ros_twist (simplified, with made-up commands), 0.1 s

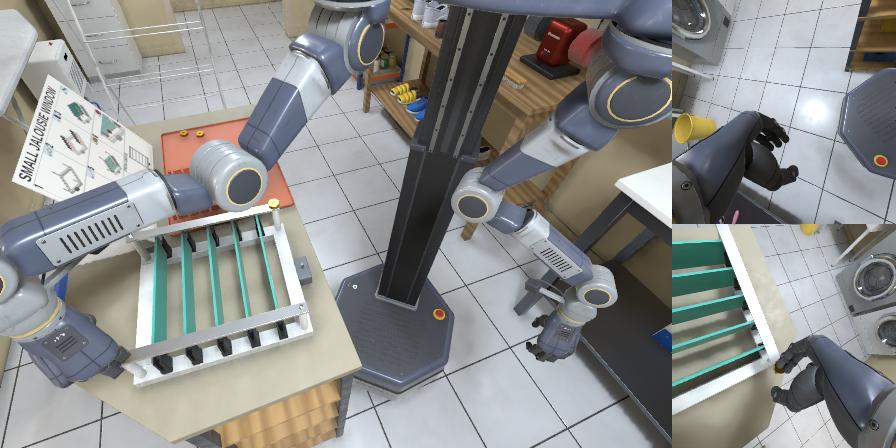R 587 -433 1007, -16 -44 -88, 29 83 -47, 28, tips 15 25 124, 24 69 125, 7 68 125, -10 41 66, -21 39 60. L 151 348 706, -42 0 -91, -91 0 42, 38, tips 15 -20 124, 21 -73 125, 4 -74 125, -12 -74 122, -28 -76 110. Base. Camera 650 -25 1547, -61 -21 -77, -34 94 1

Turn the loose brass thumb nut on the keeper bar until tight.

right_twist: {linear: {x: 0.002, y: -0.007, z: -0.030}, angular: {x: -0.03, y: 0.03, z: 0.44}}
right_gripper: {position: 0.028}
right_thumb: {thumb_x: 0.000, thumb_y: 0.000, thumb_z: 0.000}
right_index: {index_x: 0.000, index_y: 0.000, index_z: 0.000}
right_middle: {middle_x: 0.000, middle_y: 0.000, middle_z: 0.000}
right_ring: {ring_x: 0.000, ring_y: 0.000, ring_z: 0.000}
right_little: {little_x: 0.000, little_y: 0.000, little_z: 0.000}
left_twist: {linear: {x: 0.000, y: 0.000, z: 0.000}, angular: {x: 0.00, y: 0.00, z: 0.00}}
left_gripper: {position: 0.039}
left_thumb: {thumb_x: 0.000, thumb_y: 0.000, thumb_z: 0.000}
left_index: {index_x: 0.000, index_y: 0.000, index_z: 0.000}
left_middle: {middle_x: 0.000, middle_y: 0.000, middle_z: 0.000}
left_ring: {ring_x: 0.000, ring_y: 0.000, ring_z: 0.000}
left_little: {little_x: 0.000, little_y: 0.000, little_z: 0.000}
cmd_vel: {linear: {x: 0.000, y: 0.000}, angular: {z: 0.00}}
